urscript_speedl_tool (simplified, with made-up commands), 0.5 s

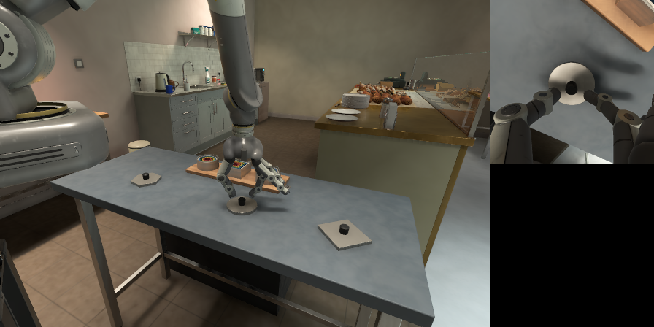R -7 363 677, -1 100 0, 100 1 6, 38, tips 0 -31 176, 30 124 157, 0 29 178, -30 125 157. Base. Camera 1271, 0 38 93, 100 0 0

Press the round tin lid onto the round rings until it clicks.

speedl(in_tool([0.001, 0.000, 0.042, -0.02, 0.00, 0.00]), a=5)
rq_move(211)
set_thumb([0.000, 0.006, 0.001])
set_index([0.000, -0.001, 0.000])
set_middle([0.000, -0.007, 0.001])
set_ring([0.000, -0.001, 0.000])
set_base([0.000, 0.000, 0.000])
